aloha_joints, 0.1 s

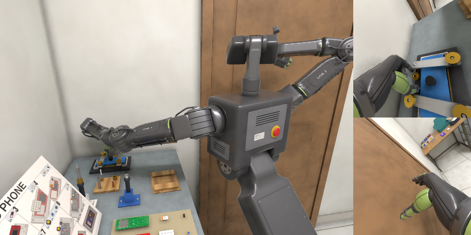R joints 34 144 30 141 -81 115 15, 216 -383 520, 82 -55 -14, -57 -80 -20, 96, tips 15 -12 123, 21 106 124, 4 106 125, -13 107 122, -28 104 102. L joints 64 45 -45 36 96 -94 -97, 534 431 29, 1 0 -100, -15 99 0, 27, tips 14 -16 125, 15 -73 126, 6 -43 74, -10 -40 66, -21 -39 60. Torso joints 368. Base. Camera -529 609 578, 84 -45 -32, -48 -88 -2
[1.114, 0.794, -0.778, 0.628, 1.667, -1.641, -1.690, 0.29, 0.014, -0.016, 0.125, 0.015, -0.073, 0.126, 0.006, -0.043, 0.074, -0.010, -0.040, 0.066, -0.021, -0.039, 0.060, 0.587, 2.511, 0.531, 2.458, -1.417, 2.011, 0.266, 1.00, 0.015, -0.012, 0.123, 0.021, 0.106, 0.124, 0.004, 0.106, 0.125, -0.013, 0.107, 0.122, -0.028, 0.104, 0.102, 0.368, 0.000, 0.000, 0.000]

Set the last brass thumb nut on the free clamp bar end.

[1.091, 0.815, -0.768, 0.678, 1.680, -1.638, -1.667, 0.26, 0.015, -0.019, 0.125, 0.015, -0.073, 0.125, 0.006, -0.043, 0.075, -0.010, -0.040, 0.067, -0.021, -0.039, 0.059, 0.588, 2.511, 0.531, 2.458, -1.417, 2.011, 0.265, 1.00, 0.015, -0.012, 0.123, 0.021, 0.106, 0.124, 0.004, 0.106, 0.125, -0.013, 0.107, 0.122, -0.028, 0.104, 0.102, 0.368, 0.000, 0.000, 0.000]
